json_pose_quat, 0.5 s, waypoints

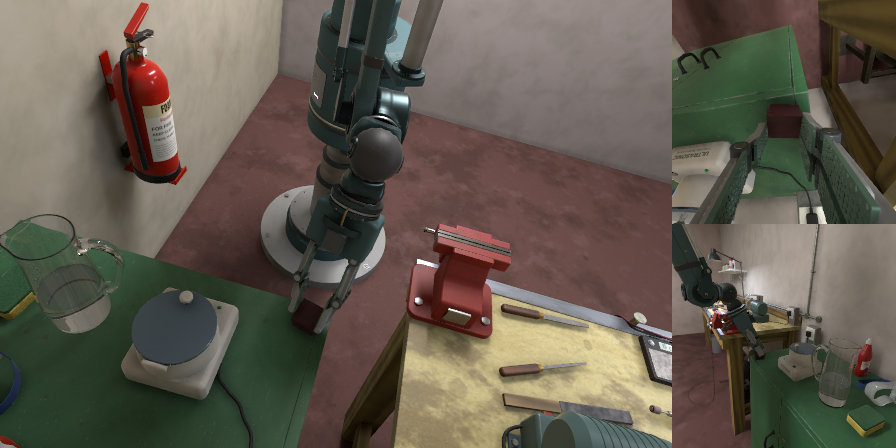R 336 758 785, 30 33 -89, -74 67 0, 49. Camera 510 1117 1465, -30 -60 -74, -95 26 17
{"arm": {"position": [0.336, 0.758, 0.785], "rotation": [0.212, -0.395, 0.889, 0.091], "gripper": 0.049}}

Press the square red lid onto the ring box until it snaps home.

{"arm": {"position": [0.336, 0.758, 0.792], "rotation": [0.211, -0.395, 0.889, 0.092], "gripper": 0.047}}
